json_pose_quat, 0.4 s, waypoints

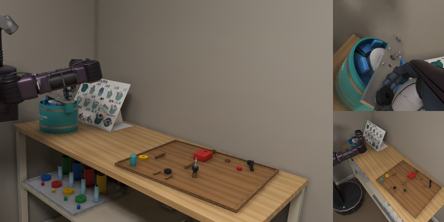R 429 133 206, 0 0 -100, 12 99 0, 34, tips 13 16 104, 20 63 105, 6 62 105, -8 33 56, -18 33 50. Base. Camera -293 -1445 547, 65 72 -22, 75 -66 7
{"arm": {"position": [0.429, 0.133, 0.206], "rotation": [0.000, -0.062, -0.998, 0.000], "gripper": 0.034, "thumb": [0.013, 0.016, 0.104], "index": [0.020, 0.063, 0.105], "middle": [0.006, 0.062, 0.105], "ring": [-0.008, 0.033, 0.056], "little": [-0.018, 0.033, 0.050]}, "base": [0.000, 0.000, 0.000]}

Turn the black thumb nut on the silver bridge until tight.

{"arm": {"position": [0.446, 0.140, 0.208], "gripper": 0.033, "index": [0.020, 0.062, 0.106], "middle": [0.005, 0.062, 0.105], "little": [-0.018, 0.033, 0.049]}, "base": [0.000, 0.000, 0.001]}
